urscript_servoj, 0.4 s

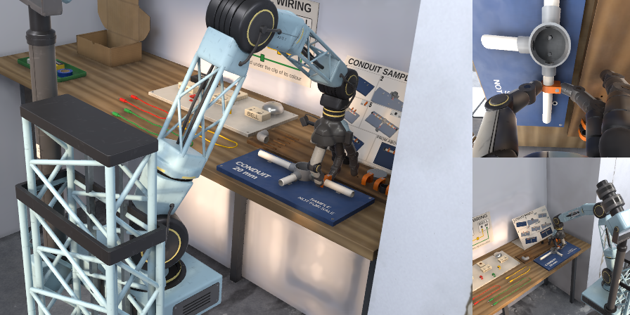R joints 20 19 21 107 -8 56 4, 656 -28 42, -1 0 -100, 100 2 -1, 30, tips 0 -28 176, 30 95 176, 0 25 177, -30 95 176. Torso joints 296. Base. Camera -760 -1022 896, 66 62 -43, 71 -71 5
servoj([0.3476, 0.3332, 0.3661, 1.8642, -0.1437, 0.9763, 0.0643])
rq_move(205)
set_thumb([0.000, -0.028, 0.176])
set_index([0.030, 0.095, 0.176])
set_middle([0.000, 0.025, 0.177])
set_ring([-0.030, 0.095, 0.176])
set_torso([0.296])
set_base([0.000, 0.000, 0.0000])

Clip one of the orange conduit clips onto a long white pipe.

servoj([0.3469, 0.3375, 0.3651, 1.8574, -0.1437, 0.9911, 0.0632])
rq_move(200)
set_thumb([0.000, -0.029, 0.176])
set_middle([0.000, 0.027, 0.177])
set_base([0.000, 0.000, 0.0001])
